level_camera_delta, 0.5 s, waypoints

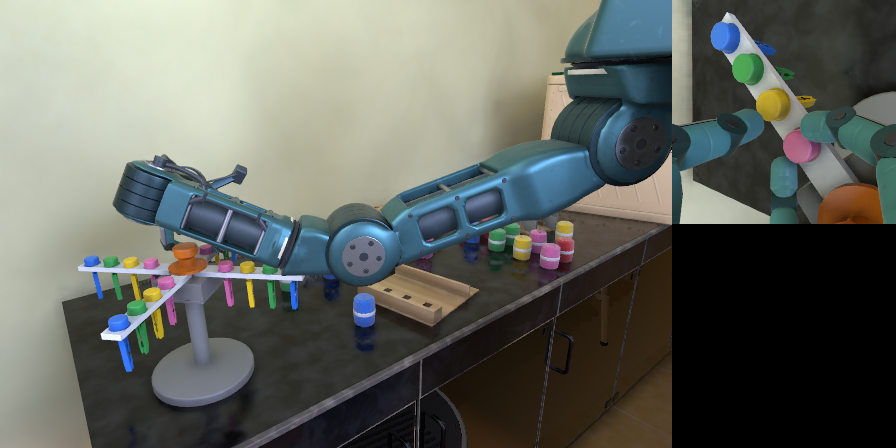R -236 258 699, -2 78 62, 3 62 -78, 29, tips 0 -24 152, 18 11 151, -20 12 152. Base. Camera 475, -1 32 95, 100 4 0

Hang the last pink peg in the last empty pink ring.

R500487501500500500507t500497501i505502502m497502501 B500500500
